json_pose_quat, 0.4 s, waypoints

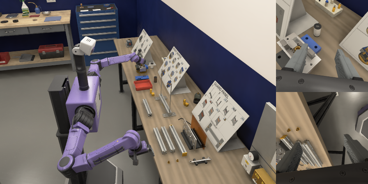R 417 -419 117, 32 29 -90, -94 -2 -34, 94. L 495 745 121, 54 60 -58, 74 -67 -1, 62. Base. Camera 365 -1338 1138, 2 84 -54, 100 -4 -2
{"right": {"position": [0.417, -0.419, 0.117], "rotation": [0.221, -0.712, 0.666, -0.021], "gripper": 0.094}, "left": {"position": [0.495, 0.745, 0.121], "rotation": [0.188, -0.814, -0.357, -0.417], "gripper": 0.062}, "base": [0.000, 0.000, 0.000]}

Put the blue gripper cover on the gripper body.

{"right": {"position": [0.417, -0.419, 0.116]}, "left": {"position": [0.466, 0.663, 0.098], "rotation": [0.049, -0.883, -0.091, -0.459], "gripper": 0.076}}
